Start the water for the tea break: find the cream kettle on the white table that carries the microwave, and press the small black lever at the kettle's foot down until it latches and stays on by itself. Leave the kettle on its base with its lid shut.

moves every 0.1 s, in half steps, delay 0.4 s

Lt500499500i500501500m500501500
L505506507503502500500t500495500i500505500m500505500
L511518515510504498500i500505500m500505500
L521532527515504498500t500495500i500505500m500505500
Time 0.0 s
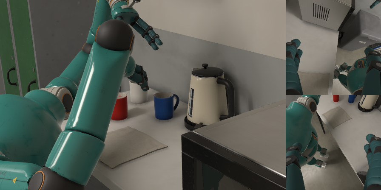C520 R481587518489564576599502512126t500425646i512574647m488574647e461604429 L496582603535563431426474439126t500575645i512426647m488426647e453608676

L529542540522506496500t500496500i500504500m500504500
L535552548528510496500t500496500i500505500m500505500
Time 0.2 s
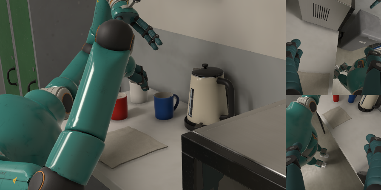C520 R481587518489564576599502512126t500425646i512574647m488574647e461604429 L496583604534564432425475439125t500572646i512429647m488429647e453608676

L538560554532512494500i500504500m500504500
L541564556535512494500t500497500i500504500m500504500
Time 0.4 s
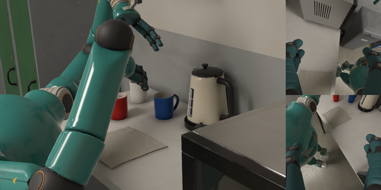C520 R481587518489564576599502512126t500425646i512574647m488574647e461604429 L498586606534567434424479439121t500570646i512432647m488432647e453609676

L542564555535510494500t500497500i500504500m500504500
L542566555535510494500t500497500i500504500m500504500
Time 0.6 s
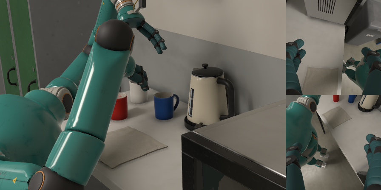C520 R481587518489564576599502512126t500425646i512574647m488574647e461604429 L503593613532575442420488441114t500567646i512435647m488435647e453610677

L543566553534510496500t500497500i500504500m500504500
L542568552534510496500t500497500i500504500m500504500
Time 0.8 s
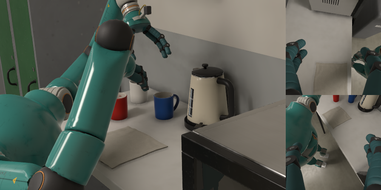C520 R481587518489564576599502512126t500425646i512574647m488574647e461604429 L507601619532581450418498443110t500565646i512438647m488438647e454612677

L542568549535512494500t500497500i500504500m500504500
L542568549535512494500t500497500i500504500m500504500
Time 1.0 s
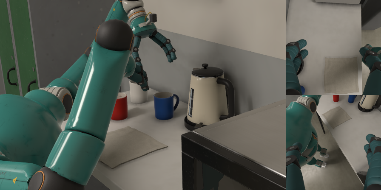C520 R481587518489564576599502512126t500425646i512574647m488574647e461604429 L510606624532585457416504446107t500563646i512440647m488440647e454614677

L543570548535510494500t500497500i500504500m500504500
L543572545535510494500t500497500i500504500m500504500e493514505
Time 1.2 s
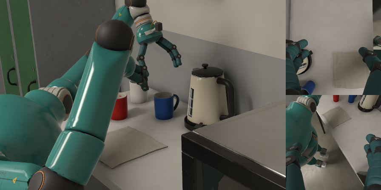C520 R481587518489564576599502512126t500425646i512574647m488574647e461604429 L516616631532590469413514452101t500561646i512442647m488442647e454616678

L543572542534512493500t500496500i500504500m500504500e490510505
L544574541534512493500t500496500i500504500m500504500
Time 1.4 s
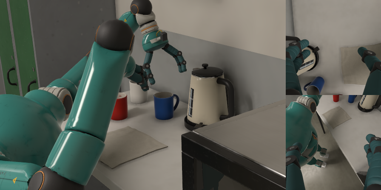C520 R481587518489564576599502512126t500425646i512574647m488574647e461604429 L521623636532592480412522458097t500559646i512445647m488445647e454617678

L544576538535512494500t500496500i500505500m500505500
L542572531532510494500t500497500i500505500m500505500
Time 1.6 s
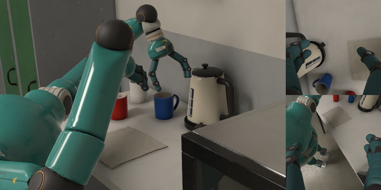C520 R481587518489564576599502512126t500425646i512574647m488574647e461604429 L524629640533594488411527463094t500558646i512446647m488446647e453619678

L538566524527510495500t500497500i500505500m500505500
L529554516521508495500t500496500i500505500m500505500
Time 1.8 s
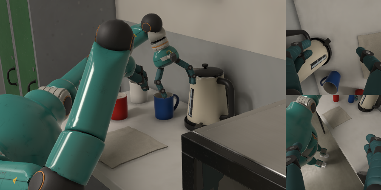C520 R481587518489564576599502512126t500425646i512574647m488574647e461604429 L530640646536593500410534473088t500555646i512449647m488449647e452620679

L520538510517506496500t500496500i500505500m500505500
L512522505510504498500t500496500i500505500m500505500
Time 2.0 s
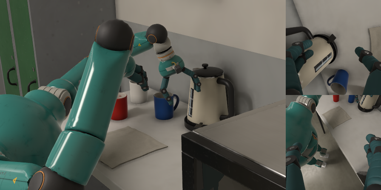C520 R481587518489564576599502512126t500425646i512574647m488574647e461604429 L535647650537592510410539481084t500553646i512452647m488452647e452619679

L506510503t500496500i500505500m500505500
Lt500496500i500505500m500505500
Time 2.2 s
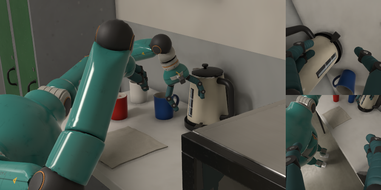C520 R481587518489564576599502512126t500425646i512574647m488574647e461604429 L538653651539591516410541487079t500551646i512455647m488455647e452619679

Lt500496500i500505500m500505500
Lt500496500i500505500m500505500
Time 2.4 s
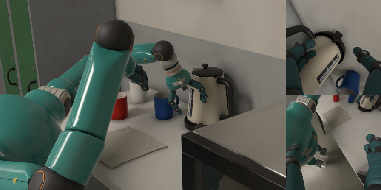C520 R481587518489564576599502512126t500425646i512574647m488574647e461604429 L539655652540590518410542489074t500549646i512458647m488458647e452618678

Lt500496500i500505500m500505500
Lt500496500i500505500m500505500
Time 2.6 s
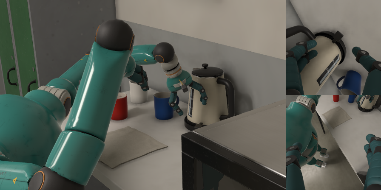C520 R481587518489564576599502512126t500425646i512574647m488574647e461604429 L539655652540590518410542489069t500546646i512460647m488460647e452618678

Lt500495500i500505500m500505500
Lt500495500i500505500m500505500
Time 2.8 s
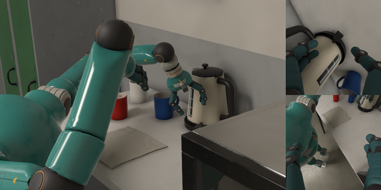C520 R481587518489564576599502512126t500425646i512574647m488574647e461604429 L539655652540590518410542489063t500544646i512463647m488463647e452618678

Lt500495500i500505500m500505500
Lt500495500i500505500m500505500
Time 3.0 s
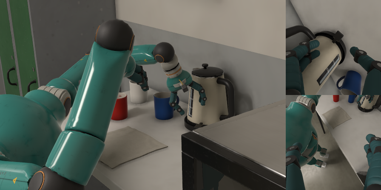C520 R481587518489564576599502512126t500425646i512574647m488574647e461604429 L539655652540590518410542489060t500542646i512465647m488465647e452618678

Lt500495500i500505500m500505500
Lt500495500i500505500m500505500
